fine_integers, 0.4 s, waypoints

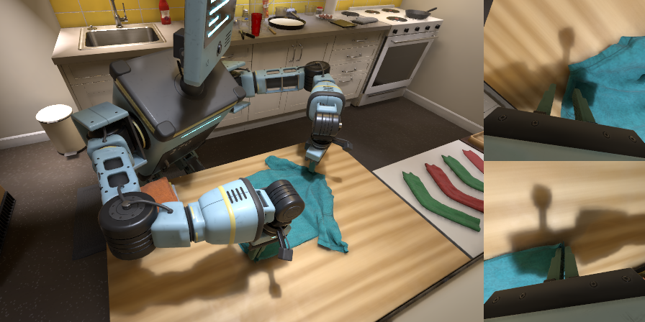R 548 -157 29, -11 -25 -96, -34 -90 27, 4. L 503 254 43, -2 20 -98, 9 -98 -20, 33. Base. Camera 704 -424 648, -46 57 -68, 75 66 4
54842,-15749,2925,28222,-5254,-908,421,50327,25363,4304,-29362,-1414,168,3297,0,0,0

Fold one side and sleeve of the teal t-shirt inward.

54850,-15706,2949,28221,-5253,-905,643,51998,24583,8686,-29631,-3481,393,3297,1,0,-3
